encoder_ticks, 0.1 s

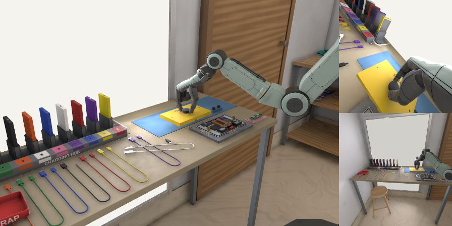R joints 24 25 94 -3 -82 4, 673 -250 877, -1 1 -100, 88 -47 -2, 17, tips 20 31 148, 21 79 150, 8 54 76, -14 52 68. Torso joints 619. Base. Camera 767 991 1388, -2 -92 -39, -100 1 1
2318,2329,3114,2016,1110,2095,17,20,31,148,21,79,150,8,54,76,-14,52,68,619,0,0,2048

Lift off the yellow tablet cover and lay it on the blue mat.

2307,2403,2985,2009,1174,2109,1,21,50,144,23,60,144,8,54,76,-14,52,68,619,0,0,2048
